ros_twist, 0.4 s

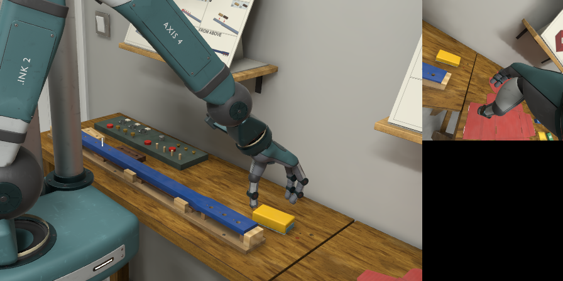R 220 445 1072, 1 0 -100, 36 93 0, 64, tips 15 7 125, 21 87 126, 4 87 126. Base. Camera 722 -249 1547, -64 66 -39, 70 71 5

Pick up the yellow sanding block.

twist: {linear: {x: -0.055, y: 0.146, z: -0.103}, angular: {x: -0.04, y: -0.13, z: 0.37}}
gripper: {position: 0.064}
thumb: {thumb_x: 0.000, thumb_y: 0.000, thumb_z: 0.000}
index: {index_x: 0.000, index_y: 0.000, index_z: 0.000}
middle: {middle_x: 0.000, middle_y: 0.000, middle_z: 0.000}
cmd_vel: {linear: {x: 0.000, y: 0.000}, angular: {z: 0.000}}
